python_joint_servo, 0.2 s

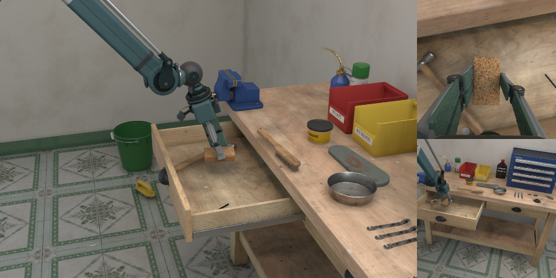R joints -48 48 140 -5 72 16, 712 716 105, 27 17 -95, 54 -84 0, 61. Torso joints 184. Camera 1467 -664 931, -45 77 -45, 87 50 -1
arm.servo_j([-0.835, 0.836, 2.435, -0.087, 1.258, 0.276])
arm.gripper.move(0.061)
torso.move(0.184)

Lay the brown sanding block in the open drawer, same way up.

arm.servo_j([-0.835, 0.889, 2.475, -0.086, 1.269, 0.276])
arm.gripper.move(0.058)
